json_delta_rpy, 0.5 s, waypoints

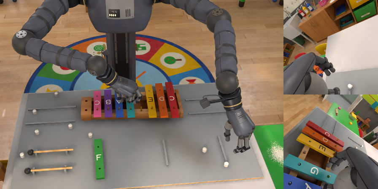R 500 16 98, -3 2 -100, 12 99 2, 35, tips 15 21 124, 23 70 125, 6 71 125, -10 42 57, -22 41 52. L 773 363 140, 0 0 -100, -90 -45 1, 36, tips 15 -21 125, 24 -72 126, 7 -72 126, -10 -40 66, -22 -40 59. Camera 1476 -10 1104, -70 6 -71, 7 100 1

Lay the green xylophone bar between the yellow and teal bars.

{"right": {"position": {"x": 47.2, "y": -32.5, "z": -2.2}, "rotation": {"roll": -0.5, "pitch": -0.4, "yaw": -44.7}, "grip": 0.36, "thumb": {"thumb_x": 0.0, "thumb_y": 1.1, "thumb_z": 0.2}, "index": {"index_x": 0.0, "index_y": 1.0, "index_z": 0.5}, "middle": {"middle_x": 0.1, "middle_y": -0.4, "middle_z": -0.1}, "ring": {"ring_x": 0.0, "ring_y": -1.5, "ring_z": 7.7}, "little": {"little_x": 0.0, "little_y": -0.8, "little_z": 6.6}}, "left": {"position": {"x": 0.0, "y": -0.2, "z": 0.0}, "thumb": {"thumb_x": -0.1, "thumb_y": -0.2, "thumb_z": 0.0}, "index": {"index_x": 0.0, "index_y": -0.1, "index_z": 0.0}, "ring": {"ring_x": 0.0, "ring_y": 0.0, "ring_z": 0.1}, "little": {"little_x": 0.4, "little_y": 0.1, "little_z": -0.7}}}
